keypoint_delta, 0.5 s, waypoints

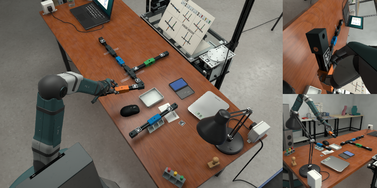R -141 1137 908, 60 79 14, -29 5 95, 24, tips 16 28 124, 21 68 125, 4 68 125. Base. Camera 1277, 0 79 61, 100 0 0

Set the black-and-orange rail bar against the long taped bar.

R513457691496501528500499499t502529489i499479493m500490497 B500500500
